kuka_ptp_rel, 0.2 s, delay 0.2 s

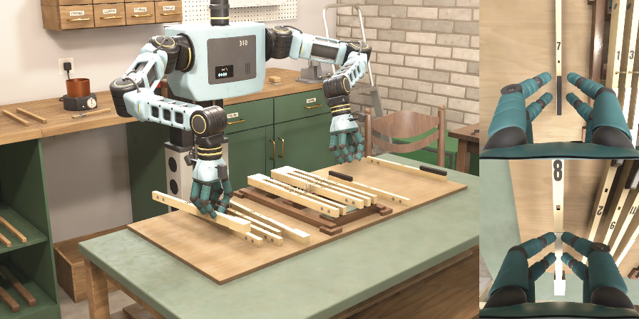R joints 62 54 -64 70 -106 86 97, 544 -402 104, 1 0 -100, -10 99 0, 5, tips 19 -11 130, 19 10 130, -19 10 130, -19 -12 130. L joints 74 55 -93 118 -123 70 -20, 471 172 106, 33 -6 -94, 0 -100 6, 22, tips 19 19 131, 19 -19 131, -19 -19 132, -19 19 131. Torso joints 766. Base. Camera 1696 -1213 652, -76 59 -29, 62 78 -2

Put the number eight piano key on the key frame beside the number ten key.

R: PTP_REL {A1 -0.20, A2 0.05, A3 -0.96, A4 6.10, A5 0.17, A6 0.55, A7 -9.10}
R: GRIP(0.0)
L: GRIP(22.2)
